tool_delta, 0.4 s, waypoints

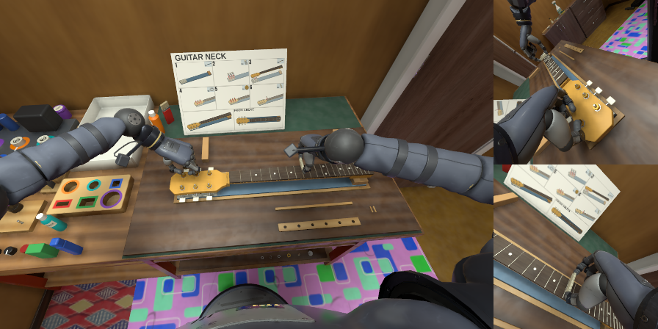R 174 523 387, -1 100 0, -8 0 100, 24, tips 16 20 124, 16 72 125, 6 45 63, -10 43 56, -22 42 51. L -196 571 377, 3 100 -1, -99 3 15, 9, tips 18 -30 107, 18 -64 108, 7 -43 74, -10 -40 64, -22 -39 58. Base. Head -9 54. Camera 1492, 0 81 59, 100 0 0

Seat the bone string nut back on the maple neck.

R500500500500500500484t501514498i501487497m500499501r500500500l501499500 L497511514499500510493t500495500i500505500m500499500r500500502l501500501 B500500500
